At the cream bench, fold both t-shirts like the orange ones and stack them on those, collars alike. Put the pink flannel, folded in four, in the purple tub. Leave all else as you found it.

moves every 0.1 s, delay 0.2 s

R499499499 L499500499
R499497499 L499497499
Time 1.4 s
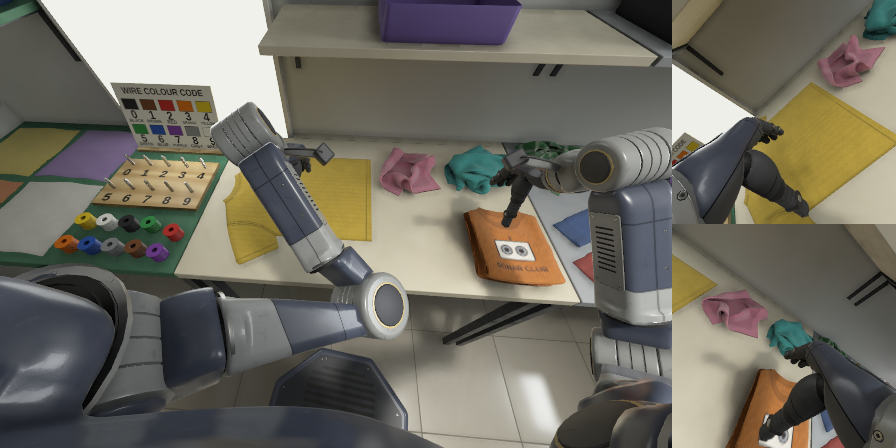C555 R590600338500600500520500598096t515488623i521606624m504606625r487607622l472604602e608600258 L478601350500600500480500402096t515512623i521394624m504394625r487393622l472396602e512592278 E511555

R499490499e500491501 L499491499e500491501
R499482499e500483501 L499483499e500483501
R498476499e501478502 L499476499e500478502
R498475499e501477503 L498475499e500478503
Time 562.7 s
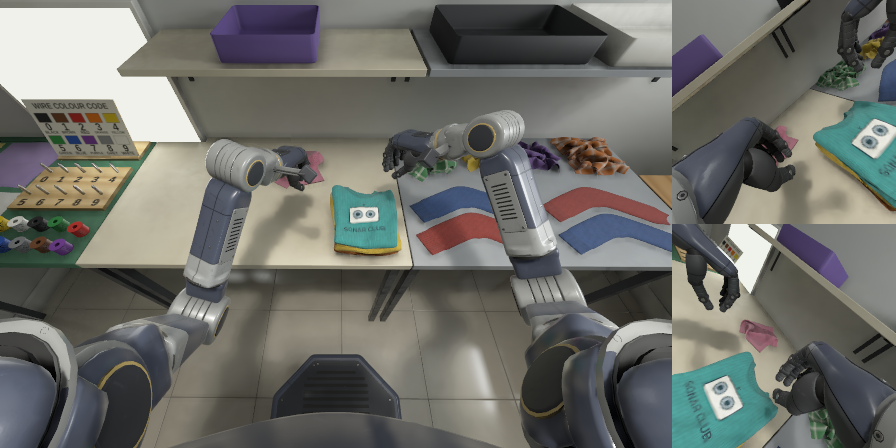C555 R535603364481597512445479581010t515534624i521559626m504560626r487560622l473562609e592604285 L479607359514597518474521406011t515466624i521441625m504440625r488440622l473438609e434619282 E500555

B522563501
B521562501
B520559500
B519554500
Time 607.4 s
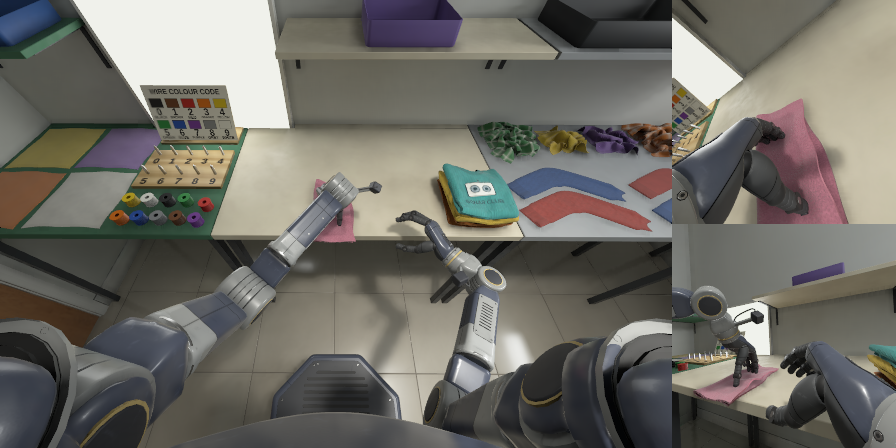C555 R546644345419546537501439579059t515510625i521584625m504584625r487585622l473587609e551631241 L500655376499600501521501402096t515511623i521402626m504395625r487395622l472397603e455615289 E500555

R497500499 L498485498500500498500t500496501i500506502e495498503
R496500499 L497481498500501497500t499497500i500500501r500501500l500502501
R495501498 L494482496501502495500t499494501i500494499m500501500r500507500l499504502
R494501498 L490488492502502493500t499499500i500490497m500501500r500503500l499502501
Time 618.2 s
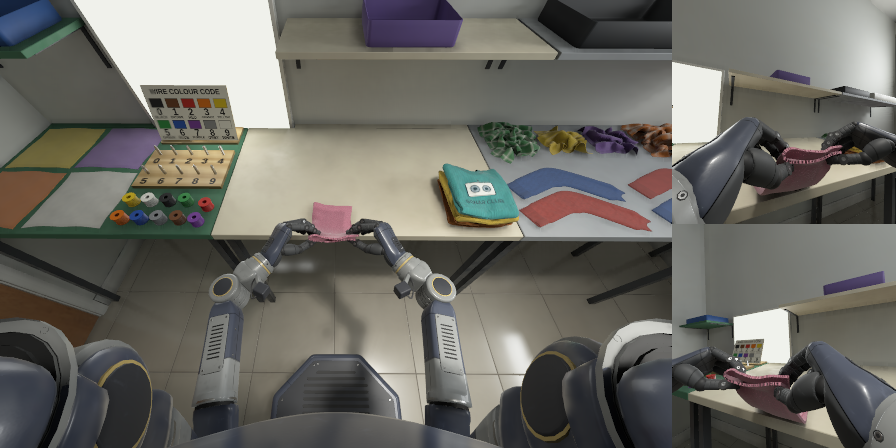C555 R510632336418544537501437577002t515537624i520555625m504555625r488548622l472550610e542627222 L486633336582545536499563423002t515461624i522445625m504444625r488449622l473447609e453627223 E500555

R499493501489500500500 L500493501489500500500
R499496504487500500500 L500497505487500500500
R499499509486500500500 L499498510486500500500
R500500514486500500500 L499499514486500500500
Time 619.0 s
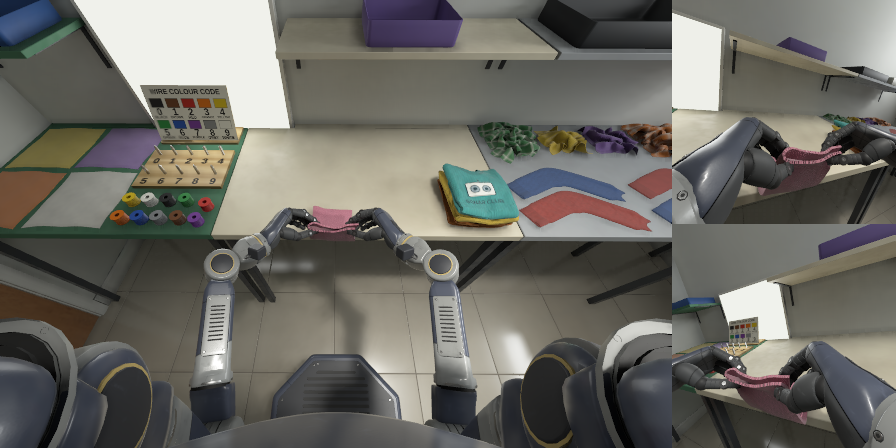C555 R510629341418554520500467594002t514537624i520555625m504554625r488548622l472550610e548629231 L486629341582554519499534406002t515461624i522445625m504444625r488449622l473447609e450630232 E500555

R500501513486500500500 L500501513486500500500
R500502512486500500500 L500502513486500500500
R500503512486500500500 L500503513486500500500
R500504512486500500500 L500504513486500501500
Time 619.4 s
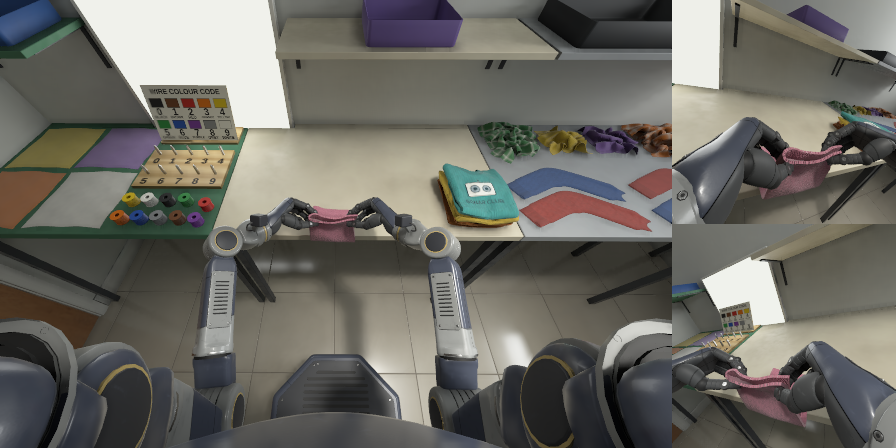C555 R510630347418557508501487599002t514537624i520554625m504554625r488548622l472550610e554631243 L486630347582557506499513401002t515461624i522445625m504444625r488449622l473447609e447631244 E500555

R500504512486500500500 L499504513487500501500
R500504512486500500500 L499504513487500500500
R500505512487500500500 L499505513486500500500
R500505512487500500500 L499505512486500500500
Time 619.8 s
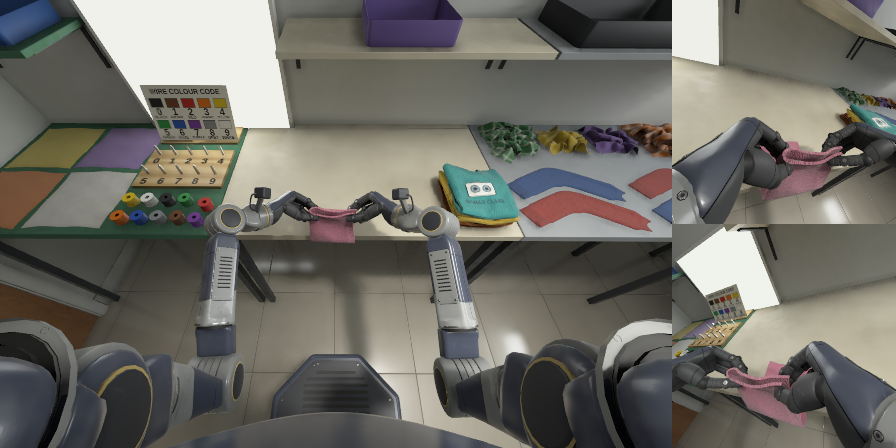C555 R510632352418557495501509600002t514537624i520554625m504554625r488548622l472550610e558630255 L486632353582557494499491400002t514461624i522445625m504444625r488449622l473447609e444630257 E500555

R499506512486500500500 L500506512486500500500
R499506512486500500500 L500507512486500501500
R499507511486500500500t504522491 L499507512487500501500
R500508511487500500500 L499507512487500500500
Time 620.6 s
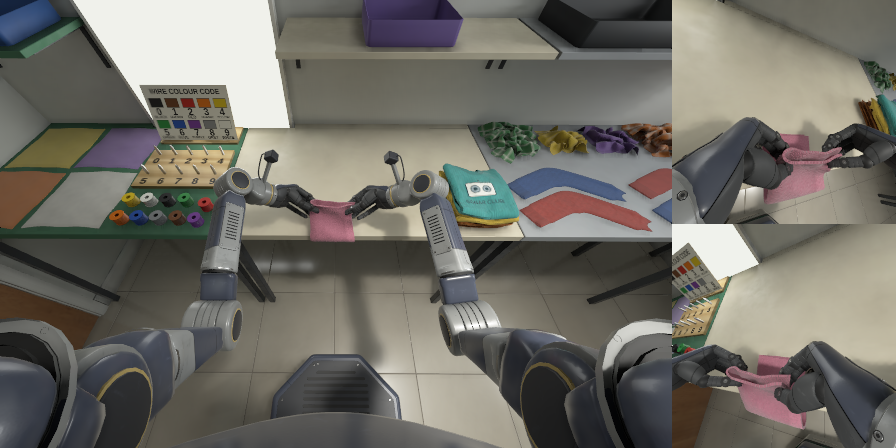C555 R509638362418550472501549587002t513537624i520554625m504554625r488548622l472550610e563622278 L485639363582550471499451413001t514461623i522445625m504444625r488449622l473447609e441622279 E500555

R500512511487500500500 L500512512486500501500
R500513511487500500500 L500513511487500500500
R500512510488500500500 L500512510488500500500
R501511508490500500500 L500511508490500501500
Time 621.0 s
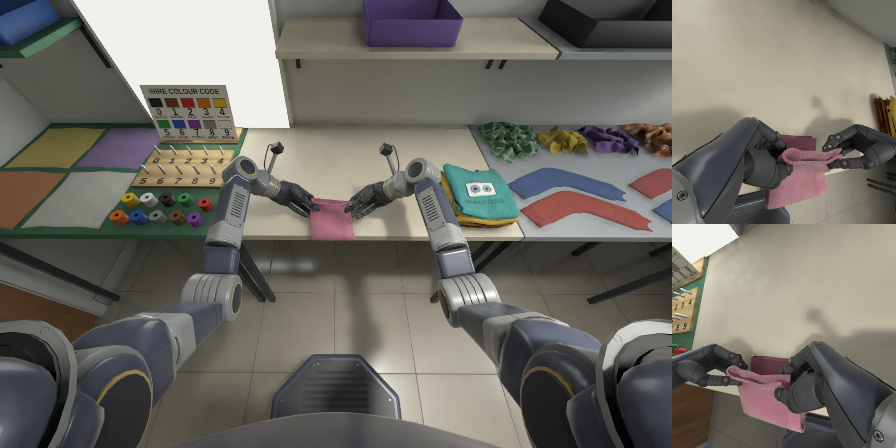C555 R509644367418543462500566575002t513537624i520554625m504554625r488548622l472550610e563615289 L485644369582543461500433425001t514461623i522445625m504444625r488449622l473447609e440615290 E500555

R500508506492500500500 L500508505493500501500
R500505503495500499500 L500505503495500500500
R500502501498500499500 L500502501
hold
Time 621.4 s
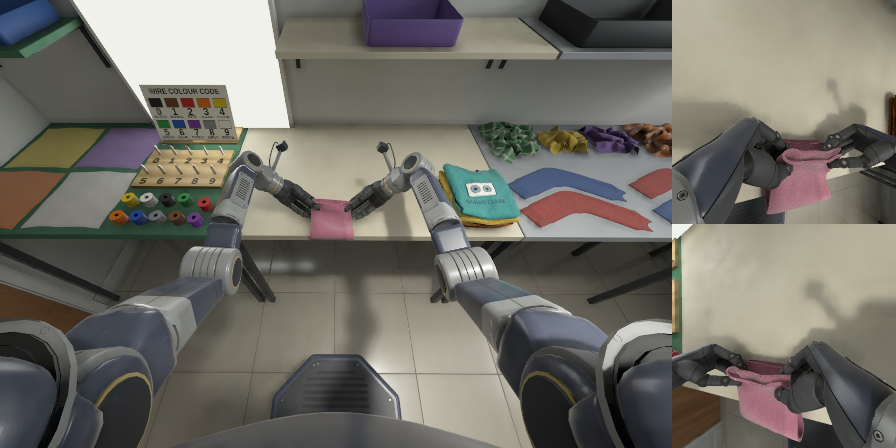C555 R509648371418536456500577563002t513537624i520554625m504554625r488548622l472550610e561607298 L485649372581536455499423437001t514461623i522445625m504444625r488449622l473447609e441606299 E500555

R500499498500501500500
hold
hold
L499498498
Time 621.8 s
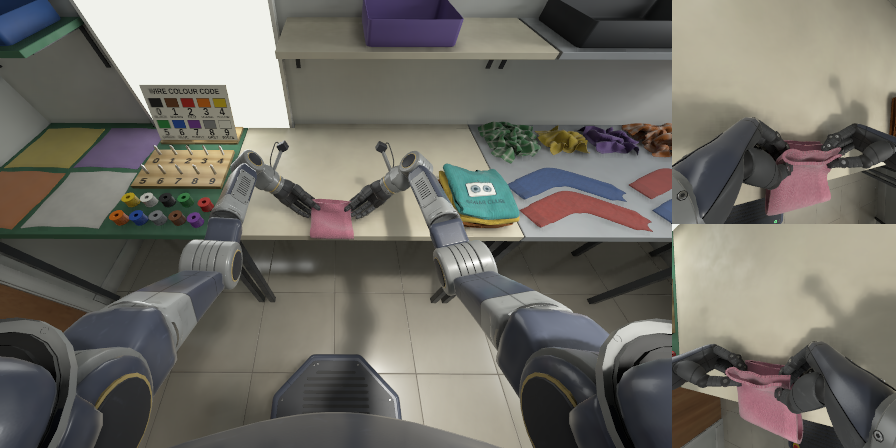C555 R509649372418535455501579562002t513537624i520554625m504554625r488548622l472550610e560605299 L485649373582535454499421438001t514461623i522445625m504444625r488449622l473447609e441604301 E500555

R500498498t504516494i500492497m500496498r500502500l500503500 L500498497t503486495i499507497m500503498r500498500l500498500
R500497497t503506498i500500499m500501499r500508500l499506500 L500497497t502497499i499500500m500499500r500494500l500494500
R501497496t502499500i500504500m500504500r500511500l500513501 L500497497t501505501i499495501m500496501r500491500l500493500
R501497497t502495500i500508500m501507500r500508499l500509500 L500497497t502508501i499493501m500495501r500491500l499491500
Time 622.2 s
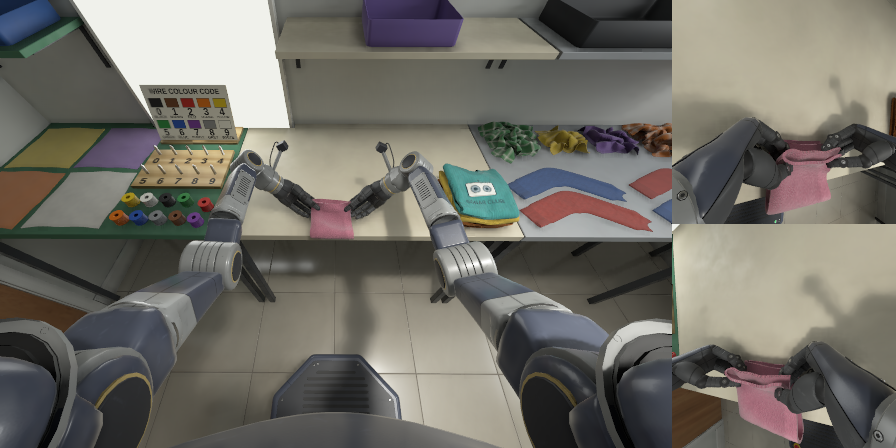C555 R509649371418535456501579562002t513537624i521554625m504554625r488549622l472551610e561606299 L485649373582535454499421438001t514461623i522445625m504444625r488448622l473447609e441605300 E500555

R500497497i500506500r500506500 L500497496i500495500r500495500l500494500
R500497497t501492500i500508500m500507500r500507500l501506499 Lt501507501i500494500m500495500r500495500l500493500
R500497497t500496500i500504500m500504500 L500497497t500503500i500498500m500498500r500497500l500497500
R500497497t500495500i500504500m500504500r500506500l500507500 L500496497t500504500i500496500m500496500r500495500l500495500
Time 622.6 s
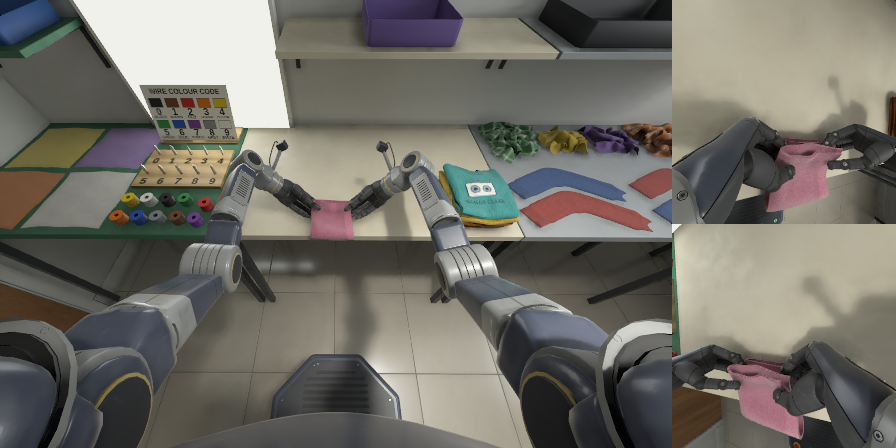C555 R509648371418535456501579562013t515533624i521561625m504561625r488559621l472561610e561607298 L485648372582535454499421438014t515467624i521439626m504439626r488439622l472437609e441606300 E500555

R500498497m500503500r500504500 L499497497i500498500r500497500l500497500
R503498497l500503500 L496498498t500503500i500497500m500497500r500497500l500497500
R508498498t500498500i500502500m500502500r500502500l500502500 L493498498t500503500i500498500m500498500r500498500l500498500
R512498499 L488498499i500498500m500498500r500498500l500498500
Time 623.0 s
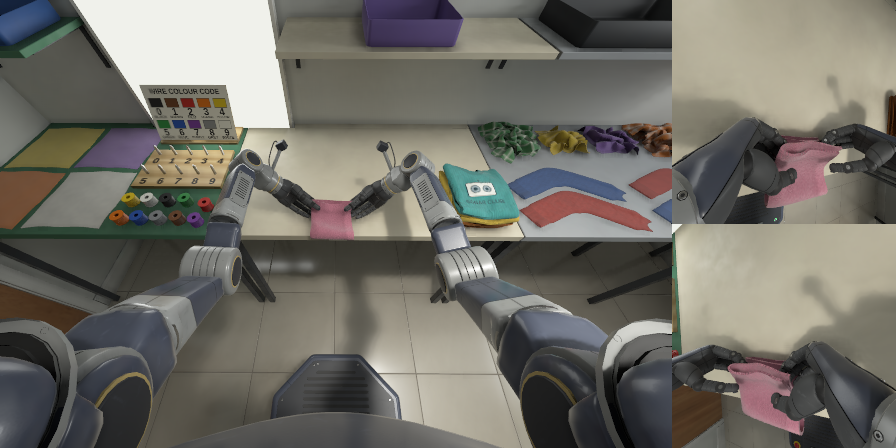C555 R509647370418535456501579562024t515527624i521566625m504566625r488567621l472569609e561607297 L485647371581535454499421438023t515472625i521434626m504434626r488434622l473432609e441607299 E500555

R516498499t500498500i500502500m500502500r500502500l500502500 L484498499t500503500i500498500m500497500r500497500l500497500
R518497499t500498500e510495502 L482496499i500498500
R518496499t500497500i500503500m500503500r500503500l500503500e511495502 L482495499t500503500i500497500m500497500r500497500l500497500
R516495499501499500500 L484495499t500502500
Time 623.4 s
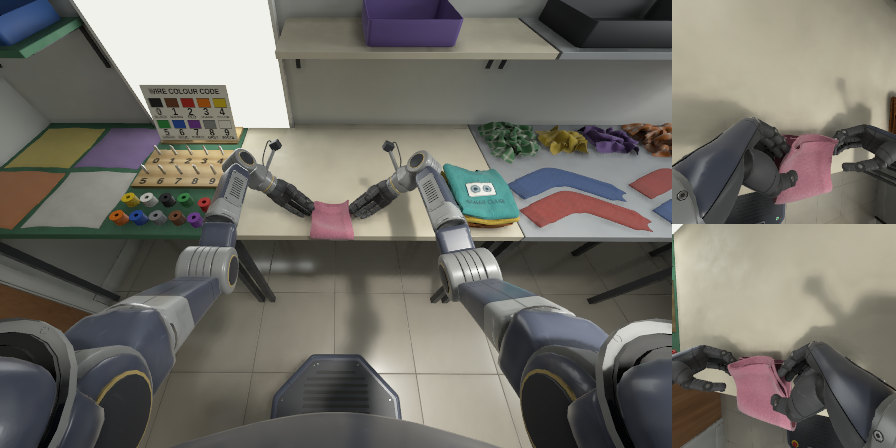C555 R514647370418535456501579562028t515525624i521568625m504568625r488569621l472571609e563608297 L480647371582535454499421438028t515475625i521432626m504432626r488431622l473429609e439606299 E500555

R514494498502499500500t500497500i500503500m500503500r500503500l500503500 L487495499501501501500t500503500i500497500m500497500r500497500l500497500
R512493498504499499500 L489493499504503502500r500498500
R512493497506498498500t500497500i500503500m500503500r500503500l500503500 L490492499506505502500t500503500i500497500m500497500r500497500l500497500
R510491497509497497500 L491491499508507503500
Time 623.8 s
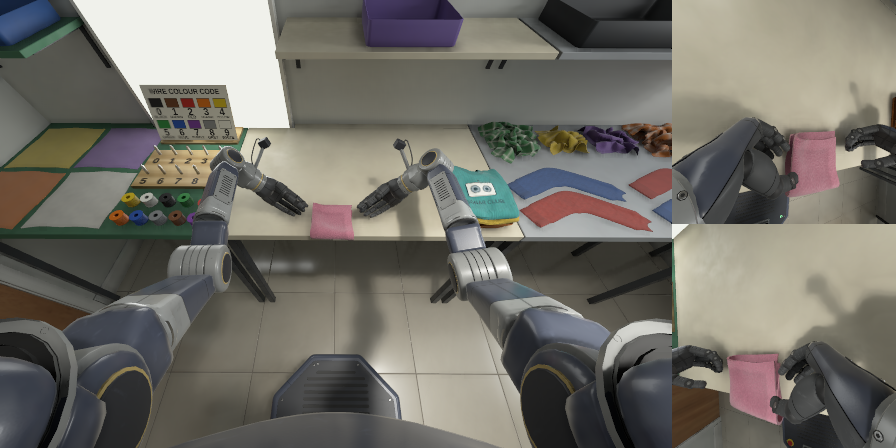C555 R521645370418536456500578563034t515523624i521571625m504571625r488572621l472574609e567607296 L473645371581536454500422438034t515478625i521429626m504428626r488428622l473426609e436605299 E500555

R509490497511497497500t500496500i500503500m500503500r500503500l500503500 L492490500511508504500t500503500i500497500m500498500r500497500l500497500
R508489496513496496500 L494489500513509504500m500498500
R507488496515496495500t500497500i500503500m500503500r500503500l500503500 L495489500514510505500t500503500i500497500m500497500r500498500l500498500
R504489496514496495500i500502500r500502500 L497489500513510505500
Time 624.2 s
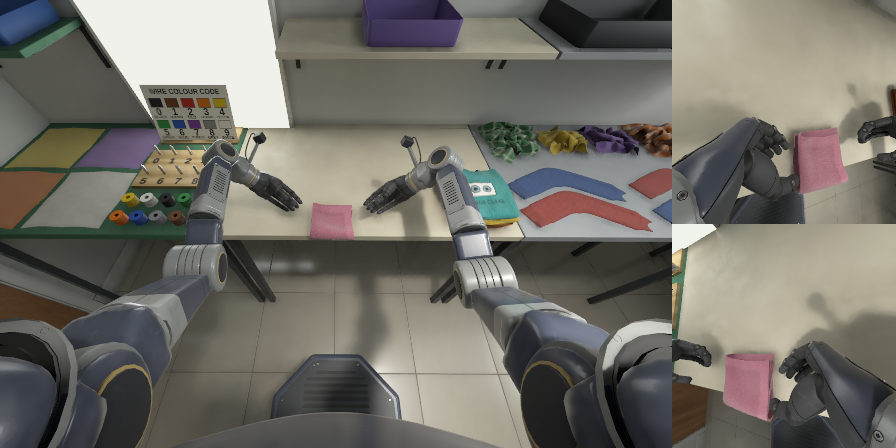C555 R526642369421545458501569572040t515520624i521575625m504575625r488575622l472577610e570610293 L469642371575546452496430429040t515480625i521426626m504425626r488425622l473423609e434605299 E500555

R502490497512497496500t500498500 L498490499512508504500t500502500r500498500l500498500
R501492498510498497500r500501500 L499492499510506503500
R500494497507498498500 L500494499507505502500
R500496498504499499500
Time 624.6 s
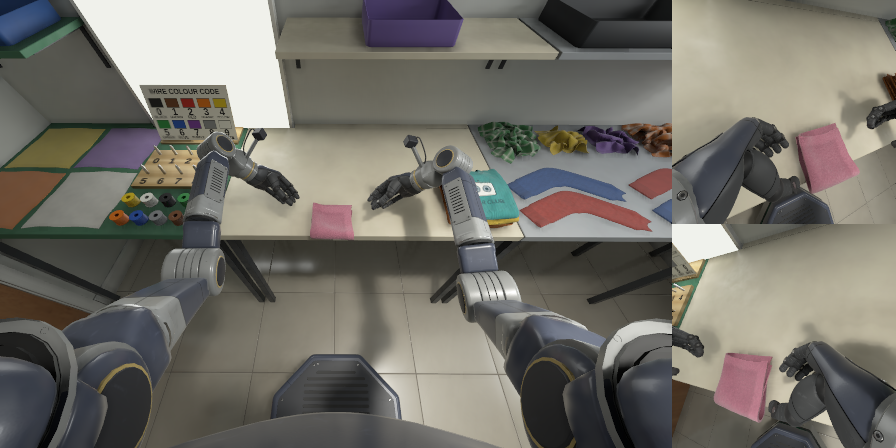C555 R528638368427559464501553585046t514517624i521577625m504577625r487578622l472580610e571613288 L467638372564560452490445417046t515483625i521423626m504423626r488423622l473421609e433607298 E500555

hold
L500499499500500500500
hold
hold
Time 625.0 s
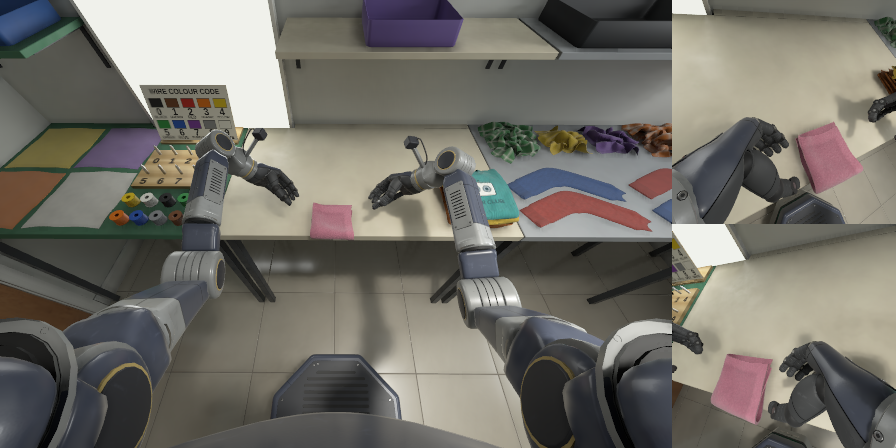C555 R529636368429562468501547588047t514516624i521577625m504578625r487578621l472580610e571615286 L466637372561564453487450414046t515484625i521423626m504423626r488422622l473420609e433607297 E500555

hold
R500500498501500499500 L502499499501502501500t500501500i500499500
R500500496502499499500 L504499499502504502500t500502500m500499500r500499500l500499500
R500499495504499499500 L506499499504507503500i500499500
R500498494505499499500 L508499498505509503500t500502500i500498500m500498500r500498500l500498500
R499499493507499498500 L510498498506511504500
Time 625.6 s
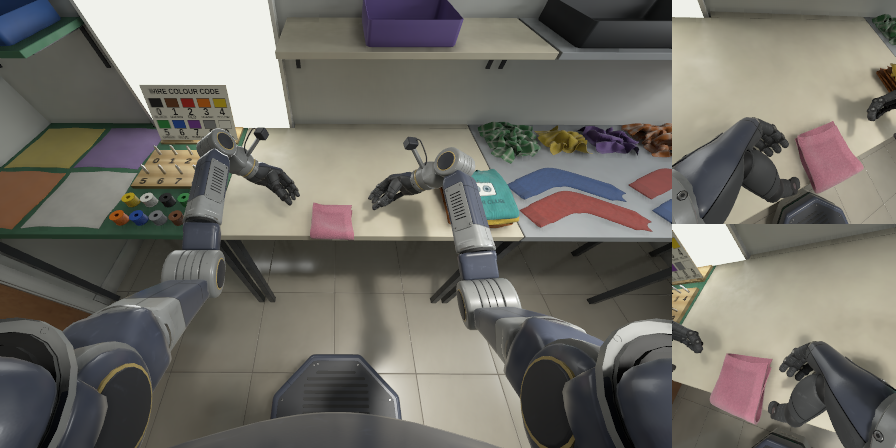C555 R529637367430563468501546589047t514516624i521577625m504578625r487578621l472580610e571615285 L467637372559566452485451414047t515484625i521422626m503422626r488422622l473419609e433607297 E500555

R499499491508499497500i500501500m500501500l500501500 L511498498506513505500t500502500i500498500m501498500r500498500l499498500
R499499490508499497500 L511499497507514505500
R499499490509499497500r500501500 L511499497507514504500t501502500i500498500m500498500r500498500l500498500e500495504
R499499490509499497500 L512499497507514503500
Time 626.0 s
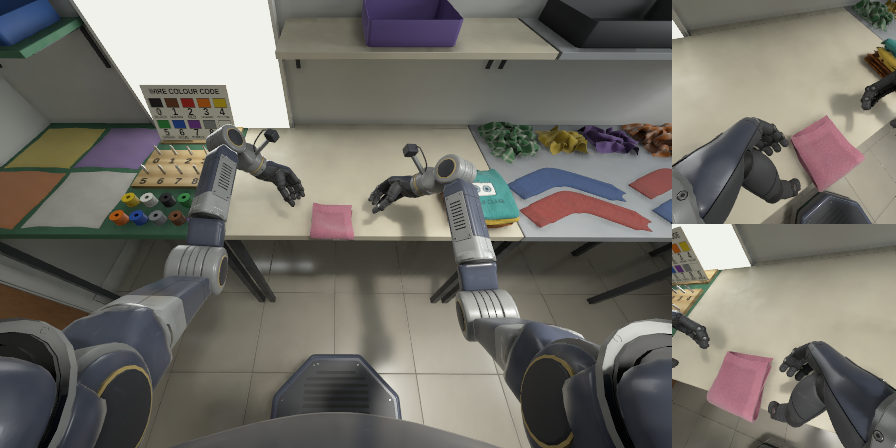C555 R528637365432568473501537593047t514516624i521577625m504578625r487578621l472580610e571619280 L471637372546573450474457414051t514486625i521420626m504420626r488420622l473417609e435605299 E500555

R498499490509499497500t501499500i500501500 L511499497508513503500t500502500i500498500m500498500r500498500
R498499489509499497500 L511499497508513503500l500499500
R498500488510499496500m500501500r500501500l501501500 L510499497508513503500t500502500i500498500m500498500r500498500l500499500
R498500489510500496500t500499500 L511499497508512503500
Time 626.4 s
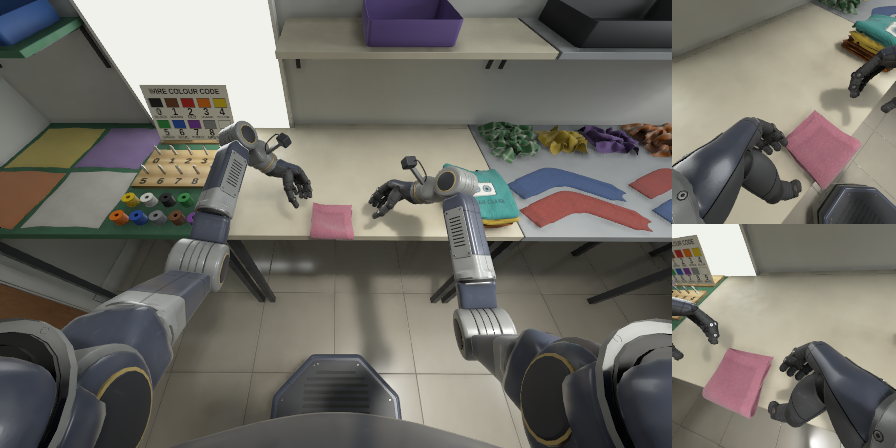C555 R528637361436575482501524597048t515516624i521578625m504578625r487579621l472581610e569623273 L475637371531581450458465417055t515488625i521418626m504418626r487418622l473415609e436604300 E500555

R497500489510500496500i500501500 L511500497508512503500i500498500l500499500
R497500488511499495500 L511500497508513502500t500501500r500499500
R498500487511499495500t500499500m500501500r500501500l500501500 L510499496508513502500t500502500m500498500r500499500l500498500
R498500487511500496500 L510499496508512502500r500499500l500499500
